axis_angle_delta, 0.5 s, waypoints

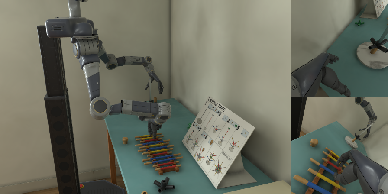R 398 -230 68, -2 13 -99, -9 99 13, 26, tips 15 26 125, 24 67 126, 6 68 125, -10 41 66, -21 40 59. L 525 394 127, -31 -19 -93, -86 48 19, 96, tips 15 12 123, 21 -106 124, 4 -106 125, -13 -107 122, -28 -104 102. Base. Camera 158 -1484 718, 15 94 -32, 99 -17 -3

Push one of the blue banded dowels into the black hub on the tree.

right position: 0.0 0.0 0.0; gripper: 1.7; thumb: 0.0 0.5 -0.1; index: 0.0 -0.4 0.0; middle: 0.0 -0.3 0.0; ring: 0.0 -0.1 0.0; little: 0.0 0.0 0.0
base: 0.0 0.0 0.0
